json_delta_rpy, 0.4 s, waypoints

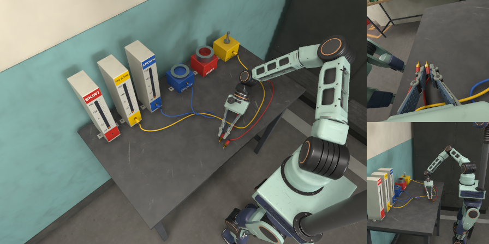R 385 -9 34, -23 69 -68, 95 31 0, 13. Base. Camera 83 503 1054, 40 -34 -85, -66 -75 -1

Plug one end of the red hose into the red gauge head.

{"arm": {"position": {"x": 30.7, "y": -34.7, "z": 47.6}, "rotation": {"roll": -0.3, "pitch": -0.2, "yaw": -15.9}, "grip": 0.00}, "base": {"forward": 0.2, "left": 0.0, "turn_left": 0.0}}
